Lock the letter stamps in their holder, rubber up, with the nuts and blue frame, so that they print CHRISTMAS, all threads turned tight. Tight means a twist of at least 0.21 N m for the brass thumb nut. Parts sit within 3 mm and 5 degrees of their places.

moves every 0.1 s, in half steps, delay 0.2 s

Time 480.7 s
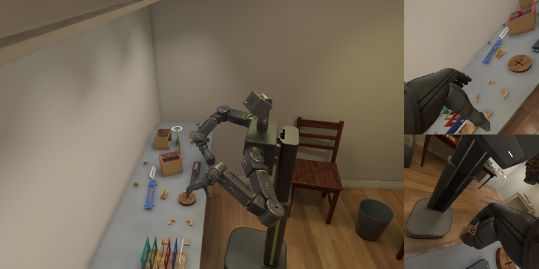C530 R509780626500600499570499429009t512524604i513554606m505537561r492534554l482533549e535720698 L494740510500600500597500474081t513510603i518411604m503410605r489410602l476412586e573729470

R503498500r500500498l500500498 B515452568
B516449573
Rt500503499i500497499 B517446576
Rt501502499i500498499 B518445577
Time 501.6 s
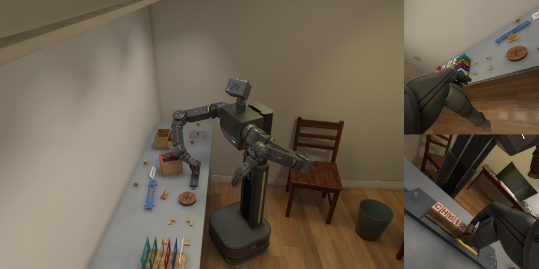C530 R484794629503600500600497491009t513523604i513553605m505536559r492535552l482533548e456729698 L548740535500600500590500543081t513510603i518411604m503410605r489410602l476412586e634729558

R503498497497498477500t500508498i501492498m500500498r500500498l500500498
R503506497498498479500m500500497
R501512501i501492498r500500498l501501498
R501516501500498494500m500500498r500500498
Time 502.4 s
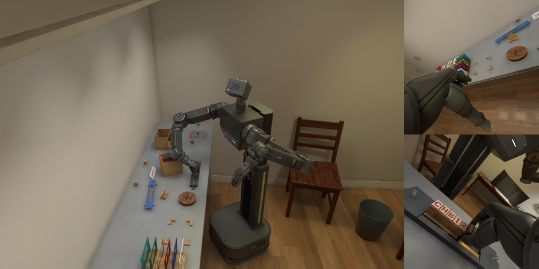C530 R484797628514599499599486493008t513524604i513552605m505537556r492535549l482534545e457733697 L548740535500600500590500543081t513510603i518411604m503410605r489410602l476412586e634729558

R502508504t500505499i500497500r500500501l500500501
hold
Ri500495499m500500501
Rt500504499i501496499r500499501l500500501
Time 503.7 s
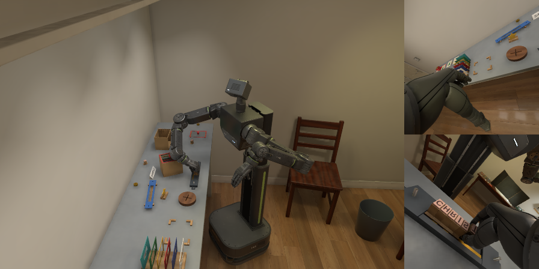C530 R485798628514599499599486493008t513524604i513553605m506537558r492534552l482533547e457734697 L548740535500600500590500543081t513510603i518411604m503410605r489410602l476412586e634729558

Rm500500498
Rt501506499i501494498r499501499l500501499
Rt500504499i500495499m500500501
Ri500496499r500500501l500500501
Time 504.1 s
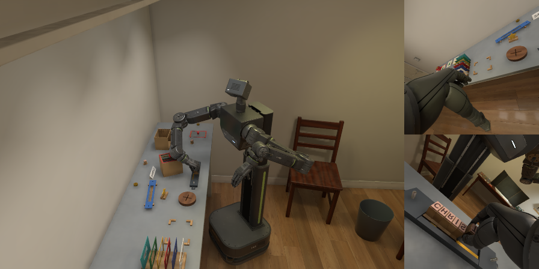C530 R485795628514599499599486493008t513524604i513553605m506537554r492534549l482534544e457733697 L548740535500600500590500543081t513510603i518411604m503410605r489410602l476412586e634729558

Rt500503499i500497499m500500503r500500502l500499502
hold
Rt500502500i500498500m500500503r500500502l500499502
R503500503t501505499i501495499
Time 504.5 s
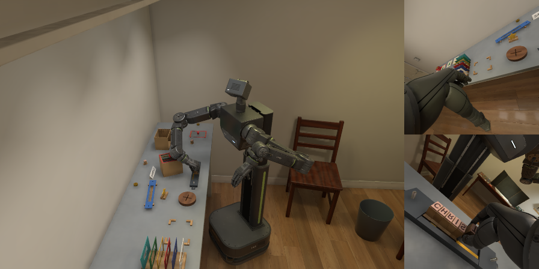C530 R485795628514599499599486493009t513524604i513553605m506537555r492535549l482534545e457733697 L548740535500600500590500543081t513510603i518411604m503410605r489410602l476412586e634729558

Rt501506499i501493498m499500500
Rt501505499i501494498m500500499r500500499l501500499
Rt500504499i500496499
R500500503t500503499i500497499r500499500
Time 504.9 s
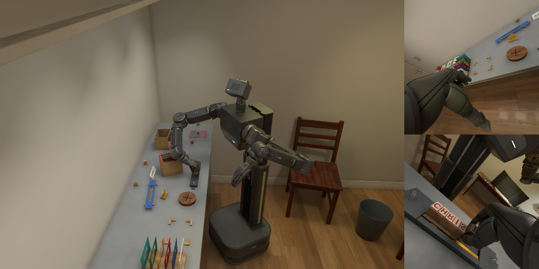C530 R485796628514599499599486493008t513524604i513553605m505537558r492535551l482533547e457733697 L548740535500600500590500543081t513510603i518411604m503410605r489410602l476412586e634729558

Rm500500501r500500501l500500501
R500500503499500501500
R500498503499500507500t501506499i501495499
R499498504500500514500t501507499i501494499m500500499r500500499l500500499e496482499
R497498503502498518500t500508498i501493498m500500498r500500498l500501499
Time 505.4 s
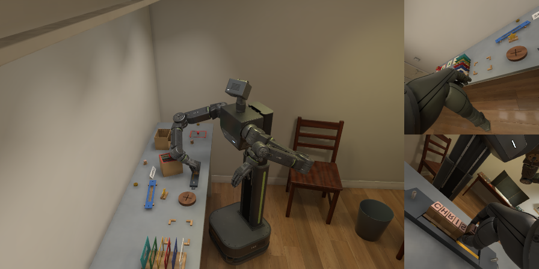C530 R485796628514599499599486493009t513523604i513553605m506537558r492534551l482533546e457733697 L548740535500600500590500543081t513510603i518411604m503410605r489410602l476412586e634729558

R496500504500498520500t500506498l500501498
R499502504500498514500t500504499i501495499
R499506504i500497499l501500500
R500510503i500496499m500500501r500500501
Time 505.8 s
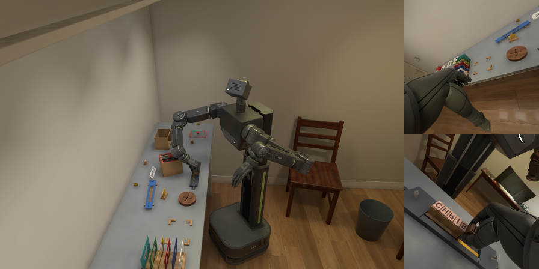C530 R484796628505600500600495493008t513524604i513553605m506537556r492535550l482534545e456730697 L548740535500600500590500543081t513510603i518411604m503410605r489410602l476412586e634729558

R500514503
R503512503l500500501
R506508503
R504506504
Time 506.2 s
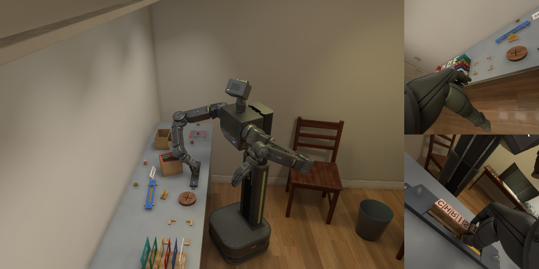C530 R483797629502600500600498494009t513524604i513553605m506537557r492535550l482534545e456730697 L548739535500600500590500543081t513510603i518411604m503410605r489410602l476412586e634729558

R502506504
hold
hold
hold
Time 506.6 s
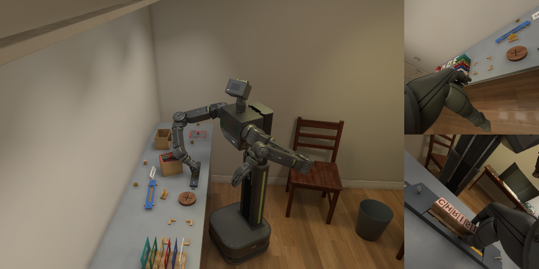C530 R484799629502600500600498494009t513524604i513553605m506537557r492535551l482534546e457731697 L548740535500600500590500543081t513510603i518411604m503410605r489410602l476412586e634729558

R501502501t500503499i500497499
Rt500501500i500499500
Rt500499500i500501500
R500496503t500498500
R500484503t500497500i500503500
R500466503t500497500i500503500e496478502
R503442503t500495500i500507500m500500501r500500501l500500501e493462507
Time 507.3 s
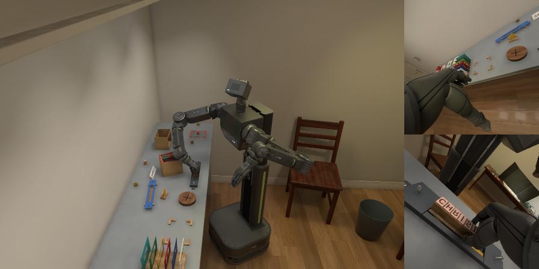C530 R484799629502600500600498494009t513523604i513553605m506537557r492535551l482534546e457731697 L548740535500600500590500543081t513510603i518411604m503410605r489410602l476412586e634729558

R503426503t500490500i500512500m500500502r500500502
R503428503t500490500i500512500r500499503l500500501
R500442503m500500504l500500501e496464502
R500464503i500503500r500500502l500500501e497470500
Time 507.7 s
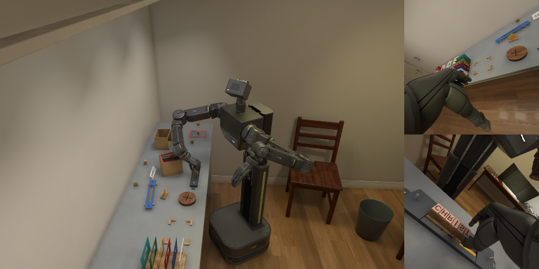C530 R484791629502600500600498494019t513517604i513561605m506537558r492535552l482534547e456727698 L548740535500600500590500543081t513510603i518411604m503410605r489410602l476412586e634729558

Rr500500502l501499503
hold
Rl500500501
Rl500500501
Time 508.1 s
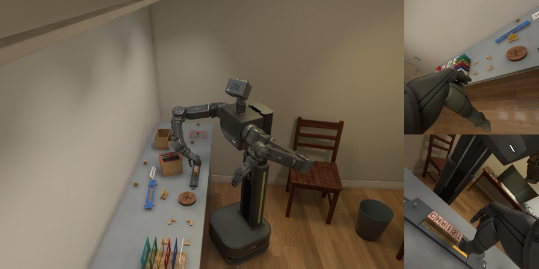C530 R484784629502600500600498494030t513510604i513569605m506537562r492534555l482534548e455721698 L548740535500600500590500543081t513510603i518411604m503410605r489410602l476412586e634729558

hold
B496499500
B484497500
B468494499
B456491498
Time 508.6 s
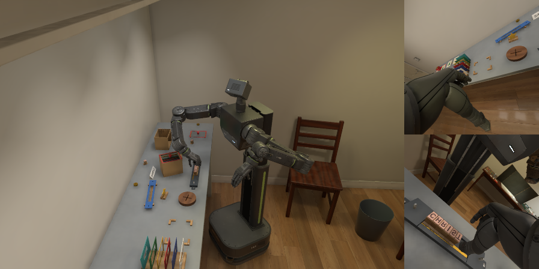C530 R484784629502600500600498494030t513510604i513569605m506537562r492534556l482533550e455721699 L548740535500600500590499543081t513510603i518411604m503410605r489410602l476412586e635729558

B452490498
B456491499
B467493499
B483497500
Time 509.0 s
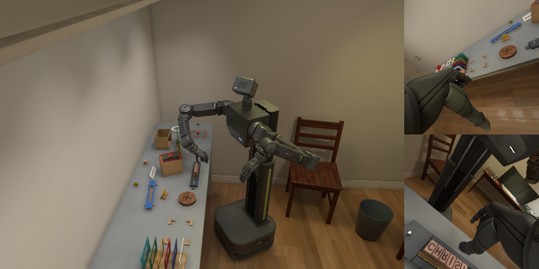C530 R499783641501600500600498493030t513510604i513569605m506537562r492534556l482533551e469721710 L562739546500600500590500543081t513510603i518411604m503410605r489410602l476412586e649730569

hold
hold
hold
hold
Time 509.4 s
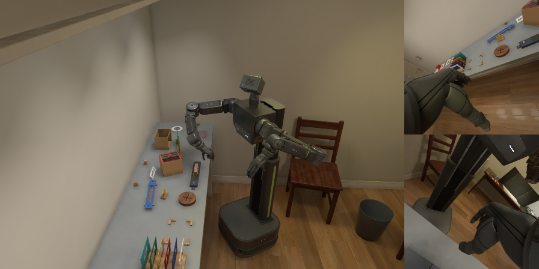C530 R506784646501600500600498493030t513510604i513569605m506537562r492534556l482533551e477721715 L570739552500600500590500543081t513510603i518411604m503410605r489410602l476412586e655729573

hold
hold
hold
hold
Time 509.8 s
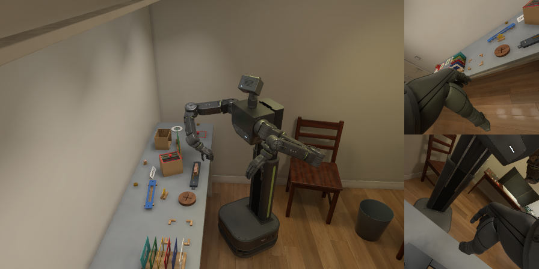C530 R505784645502600500600498493030t513510604i513569605m506537562r492534556l482533551e477721715 L569739551500600500590500543081t513510603i518411604m503410605r489410602l476412586e655729573

R496488510
R495474523500502500500
R487466548501512499500
R479464571504522496500
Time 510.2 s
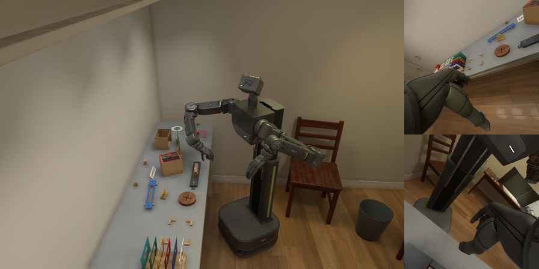C530 R505784645502600500600498493030t513510604i513569605m506537562r492534556l482533551e477721715 L568740551500600500590500543081t513510603i518411604m503410605r489410602l476412586e655729573

R469464590506534494500e509476606
R467464598507540493500
R465464603507544490500
R465464603507546490500
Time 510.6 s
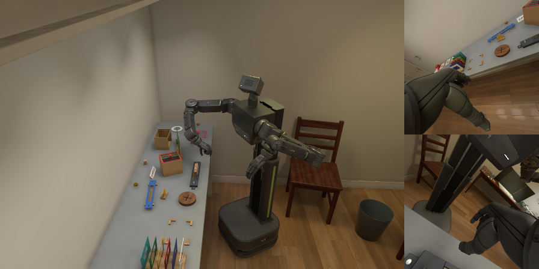C530 R502778655503600501598497483030t513510604i513569605m506537562r492534556l482533551e477718728 L569740551500600500590500543081t513510603i518411604m503410605r489410602l476412586e655729573

R464468604507546490500
R464472604507546490500e556492618
R464480607505546489500e563492608
R464486607504546490500
